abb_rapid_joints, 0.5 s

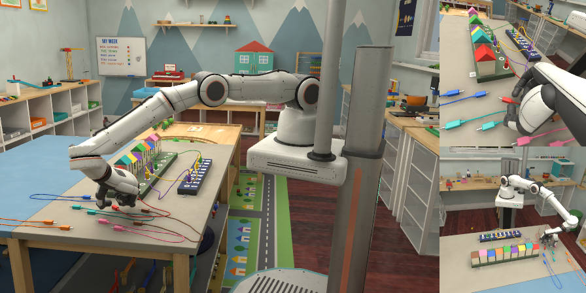R joints -53 79 41 -65 113 141, 563 421 785, 37 -13 -92, -35 -94 0, 8, tips 24 46 154, 25 88 157, 9 62 105, -14 57 94, -31 56 84. Torso joints 576. Base. Camera -274 1303 1338, 43 -86 -28, -89 -45 2
MoveAbsJ [-52.8,79.5,40.8,-64.9,113.1,141.2], vmax, fine, tool0;
g_MoveTo 7.8;
Set_thumb [24.4,45.6,154.3];
Set_index [25.2,88.0,156.6];
Set_middle [8.9,61.6,105.2];
Set_ring [-13.9,57.0,94.1];
Set_little [-30.5,55.6,84.4];
Set_torso [575.8];
Set_base [0.0,0.0,0.0];

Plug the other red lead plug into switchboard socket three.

MoveAbsJ [-52.2,75.4,49.5,-62.7,104.5,144.9], vmax, fine, tool0;
g_MoveTo 6.6;
Set_thumb [24.4,46.6,154.3];
Set_index [25.2,87.0,156.6];
Set_middle [8.9,61.8,105.2];
Set_ring [-13.9,57.0,94.3];
Set_little [-30.0,56.1,84.4];
Set_base [-0.1,-0.1,0.0];
